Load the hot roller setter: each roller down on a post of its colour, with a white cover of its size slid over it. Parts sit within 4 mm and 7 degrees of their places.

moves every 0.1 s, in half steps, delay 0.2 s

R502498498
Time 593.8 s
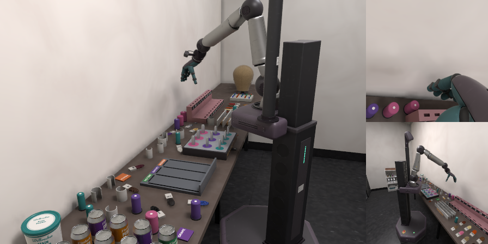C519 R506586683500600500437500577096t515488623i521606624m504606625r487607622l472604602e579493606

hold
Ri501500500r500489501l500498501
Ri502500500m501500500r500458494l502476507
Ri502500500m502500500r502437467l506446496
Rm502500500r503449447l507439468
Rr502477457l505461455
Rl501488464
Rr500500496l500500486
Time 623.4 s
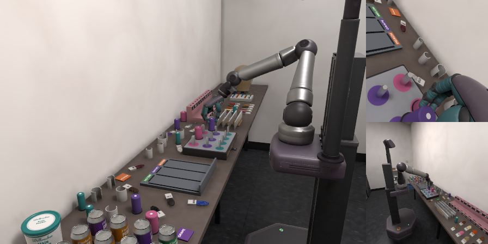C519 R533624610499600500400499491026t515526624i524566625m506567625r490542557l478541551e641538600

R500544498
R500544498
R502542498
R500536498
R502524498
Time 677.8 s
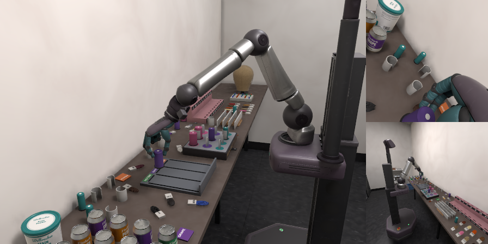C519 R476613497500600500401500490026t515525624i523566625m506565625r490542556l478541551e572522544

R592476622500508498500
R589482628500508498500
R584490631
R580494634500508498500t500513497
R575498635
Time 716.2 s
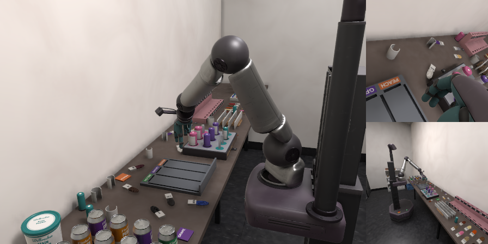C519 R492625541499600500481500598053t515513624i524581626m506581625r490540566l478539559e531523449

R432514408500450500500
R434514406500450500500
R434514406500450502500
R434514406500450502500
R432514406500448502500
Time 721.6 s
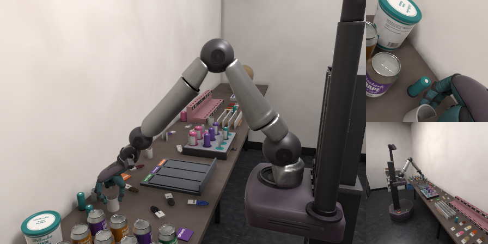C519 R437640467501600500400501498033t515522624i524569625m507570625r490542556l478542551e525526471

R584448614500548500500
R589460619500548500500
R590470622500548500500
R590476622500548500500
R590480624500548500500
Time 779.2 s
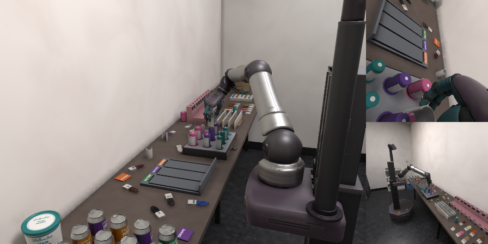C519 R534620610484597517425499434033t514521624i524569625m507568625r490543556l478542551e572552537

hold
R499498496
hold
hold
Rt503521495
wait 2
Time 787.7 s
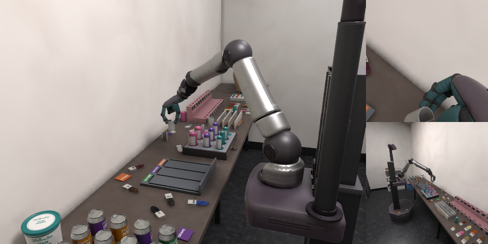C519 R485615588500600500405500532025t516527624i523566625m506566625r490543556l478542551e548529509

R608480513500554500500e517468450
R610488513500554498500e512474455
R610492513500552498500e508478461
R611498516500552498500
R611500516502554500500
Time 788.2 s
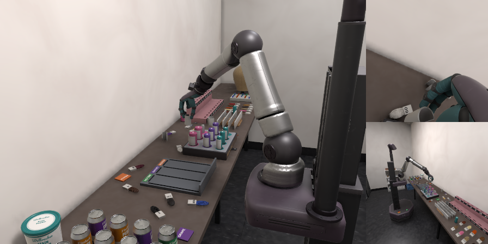C519 R505611591500600500423500564025t516527624i523566625m506566625r490543556l478542551e553522500

R610506513500554500500
R610508513500554500500
R610514513500554498500
R606520512500552498500
R596530512500550498500
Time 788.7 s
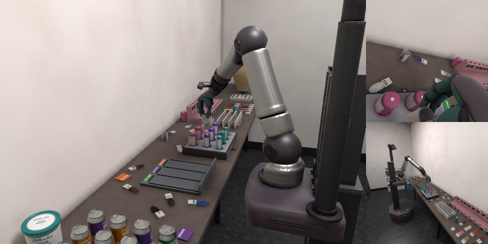C519 R526611594500600500450500587025t516527624i523566625m506566625r490543556l478542551e554519494

R584538510500546500500t500520494
R560538507500536500500
R538536504500526498500
R518522502502516498500
hold
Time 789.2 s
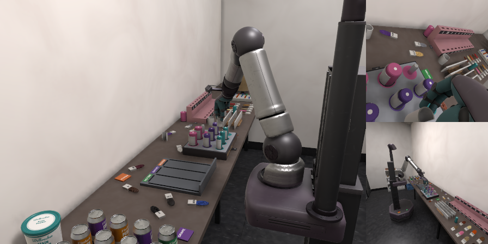C519 R544617597500600500481500598025t515527624i523566625m506566625r490543556l478542551e551520495

R502504498500504500500
hold
hold
hold
hold
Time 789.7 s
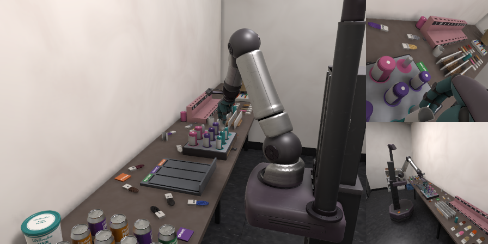C519 R546620597501600500488500599025t515527624i523566625m506566625r490543556l478542551e549521496

hold
hold
R502500500
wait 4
R499514496502504498500
R499528496502506498500
R497540495
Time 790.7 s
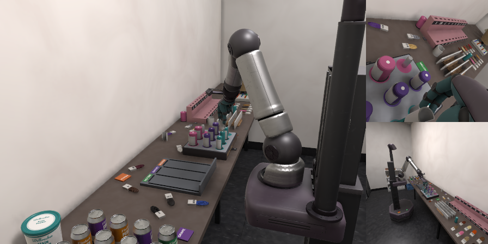C519 R546620597501600500488500599025t515527624i523566625m506566625r490543556l478542551e549521496

R498544498t502520494m500489496
R500546498
R502546498
R502546498
R500546498
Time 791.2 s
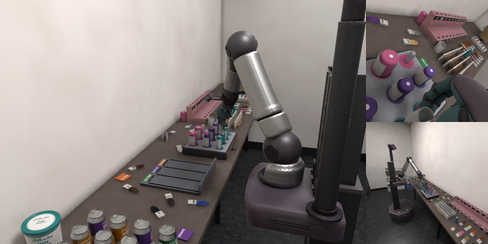C519 R546628597502600501491499600025t515527624i523566625m506566625r490543556l478542551e548523498

R500546498
R500546498
R502544498
R502540498
R502528498
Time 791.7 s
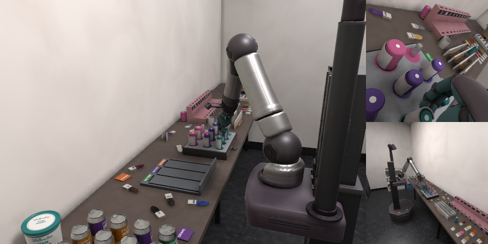C519 R546637597502600501491500600025t515527624i523566625m506566625r490543556l478542551e549525504

hold
R501512496
hold
hold
hold
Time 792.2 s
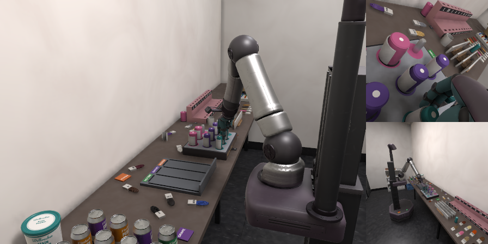C519 R546640597502600501491499600024t515526624i523566625m506565625r490543556l478542551e551527507

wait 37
R500500498t501513497i499495499m500494498
R500498498t500502500i500499500m500499500
Rt500498500i500502500m500502500
R500494498t500496500i500504500m500504500
R500476498t500494500i500507500m500508500r500499501l500499501
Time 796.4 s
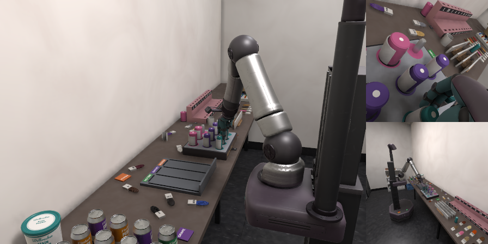C519 R546640597502600501491499600026t515526624i523567625m506566625r490543556l478542551e551527507

R500454500t500494500i500507500m500508500r500499502
R502426500t500497500i500504500m500505500r500498506l500499504
R500410500i500501500m500501500r500499504l500499503
R500414498r500499507l501499506e476482448
R500430498e480488459
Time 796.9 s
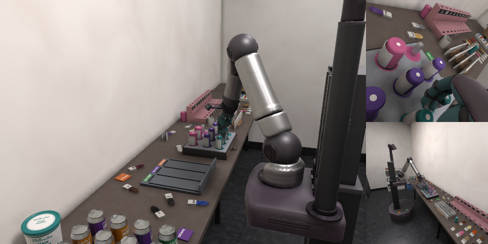C519 R546635597502600501491500600041t515519624i524575625m506575625r490542558l478541552e549525504

R500456498r500499504l501499504e485494474
Rl500500502e494496489
hold
Rl500500501
hold
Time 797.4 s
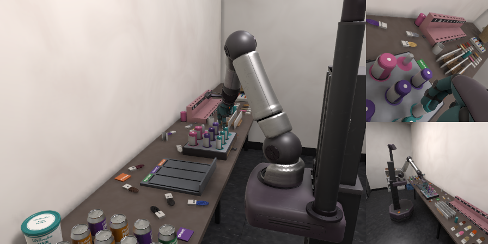C519 R546623597502600501491499600041t515519624i524574625m506574625r490540566l479539559e546522496

R502498498
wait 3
R502498498
hold
hold
B500498500
B500495500
B500490500
B500485500
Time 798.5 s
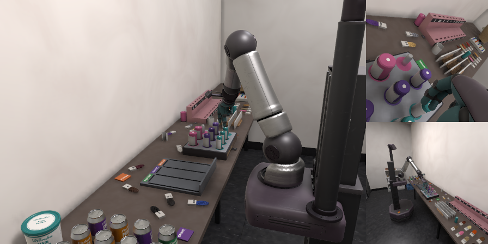C519 R546622597502600501491499600040t515519624i524574625m506574625r490540566l478539560e546522496

B501479500
B501474500
B501469500
B500464500
B501460500
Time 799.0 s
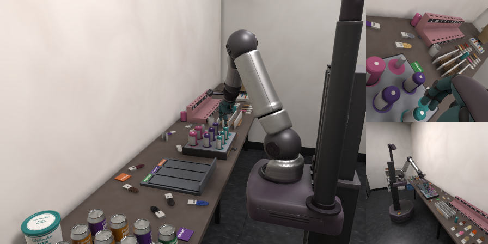C519 R549622605502600501491499600040t515519624i524574625m506574625r490540566l478539560e549522504

B501455500
B501451500
B501447500
B501443500
B501439501
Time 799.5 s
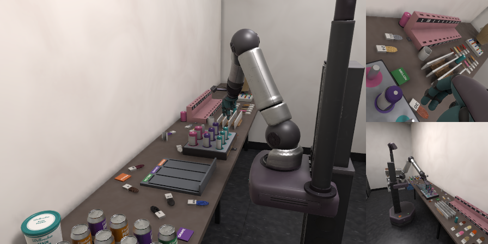C519 R556622626502600501491499600040t515519624i524574625m506574625r490540566l478539560e556522525

B501436501
B502434500
B502431500
B502428500
B501426500
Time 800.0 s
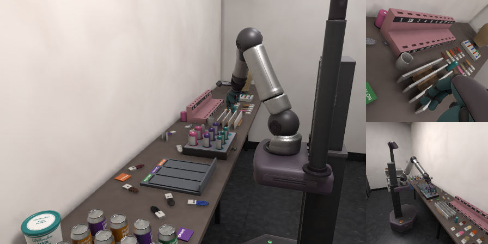C519 R566622656502600501490499600040t515519624i524574625m506574625r490540566l478539560e566522555

B501425500
B502424500
B502423500
B502422500
B501422501
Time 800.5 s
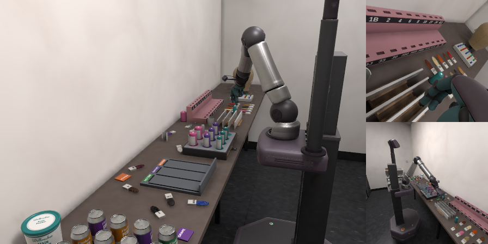C519 R578622693502600501490499600040t515519624i524574625m506574625r490540566l478539560e578522592

B502422501
B502423500
B502424500
B501425500
B501426500
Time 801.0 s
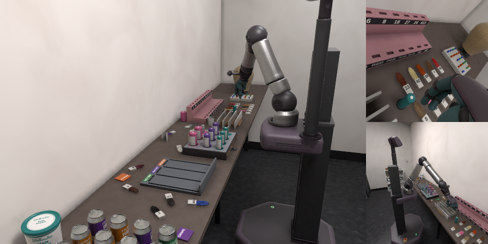C519 R591623731502600501490500600040t515519624i524574625m506574625r490540566l478539560e591522631

B501429500
B502431500
B502434500
B502437500
B501441501
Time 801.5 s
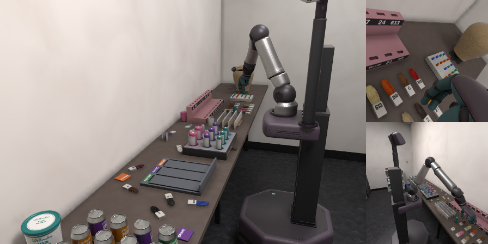C519 R603623768502600501490500600040t515519624i524574625m506574625r490540566l478539560e603522667

B501444501
B501447500
B501451500
B501456500
B501461500
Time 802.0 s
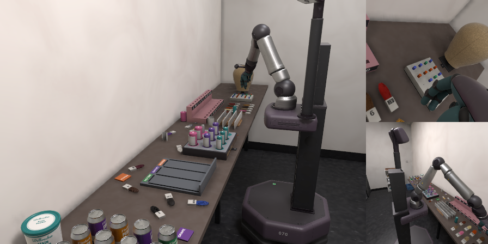C519 R612623797502600501490500600040t515519624i524574625m506574625r490540566l478539560e613522696

B501466500
B500471500
B500476500
B500480500
B501485500
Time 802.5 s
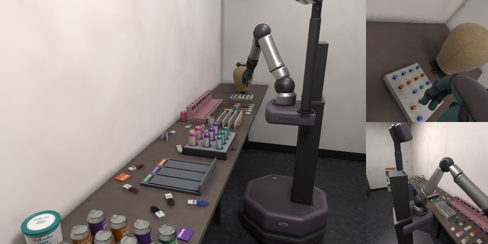C519 R618623816502600501490500600040t515519624i524574625m506574625r490540566l478539560e619522714

B500491500
hold
hold
hold
hold
